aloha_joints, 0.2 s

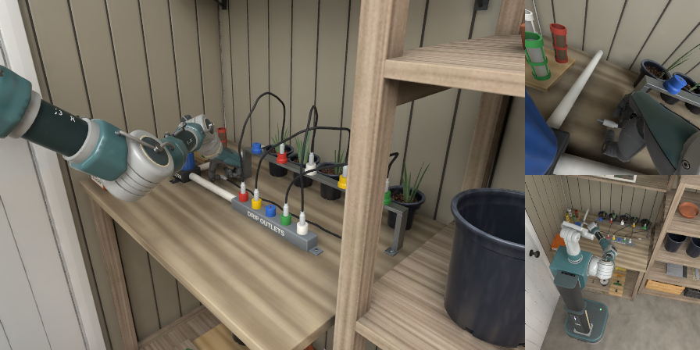R joints 48 -1 -58 54 15 -53 64, 667 129 4, 2 27 -96, 100 -9 -1, 14, tips 17 26 107, 17 68 108, 6 43 74, -10 40 66, -22 39 59. Torso joints 749. Base. Camera 113 -748 480, 57 71 -41, 78 -63 -2
[0.833, -0.023, -1.012, 0.935, 0.264, -0.917, 1.109, 0.15, 0.017, 0.026, 0.107, 0.017, 0.068, 0.108, 0.006, 0.043, 0.074, -0.010, 0.040, 0.066, -0.022, 0.039, 0.059, 0.749, 0.000, 0.000, 0.000]

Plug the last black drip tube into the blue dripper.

[0.850, -0.022, -1.054, 0.909, 0.282, -0.895, 1.136, 0.15, 0.016, 0.026, 0.106, 0.017, 0.068, 0.108, 0.006, 0.043, 0.074, -0.010, 0.040, 0.066, -0.021, 0.039, 0.058, 0.749, 0.000, 0.000, 0.000]
